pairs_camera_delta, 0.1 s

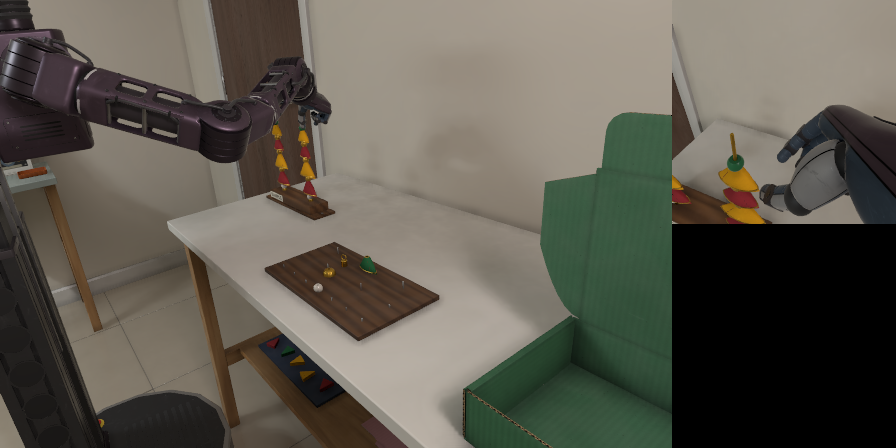R -66 -255 1188, -23 60 76, 82 -30 49, 15, tips 13 20 105, 13 58 105, 5 37 62, -8 34 55, -18 33 50. Base. Camera 458, -9 -92 -38

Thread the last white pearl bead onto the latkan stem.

position x=+10 y=+30 z=-42 rotation rx=+0.1 ry=+1.2 rz=+0.5 grip=+1 thumb thumb_x=+0 thumb_y=+0 thumb_z=+0 index index_x=-1 index_y=+0 index_z=+0 middle middle_x=+0 middle_y=+0 middle_z=+0 ring ring_x=+0 ring_y=-1 ring_z=+0 little little_x=+0 little_y=+0 little_z=+0 | base forward=+0 left=+0 turn_left=+0.0
